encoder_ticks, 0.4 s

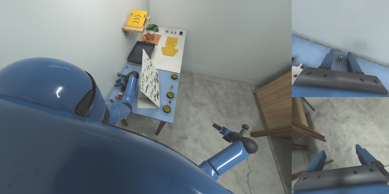R joints 29 0 106 23 -81 153, 511 -361 816, 54 13 -83, 2 -99 -14, 94. L joints 23 20 72 -55 -93 -90, 437 568 827, -36 74 -57, 90 43 0, 42. Torso joints 646. Base. Camera 88 35 1556, 43 26 -86, 52 -86 0
2383,2053,3251,2306,1131,3792,94,2313,2272,2868,1420,989,1023,42,646,0,0,2048

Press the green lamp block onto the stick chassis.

2382,2053,3251,2306,1131,3792,94,2312,2273,2864,1420,990,1025,2,646,0,0,2048
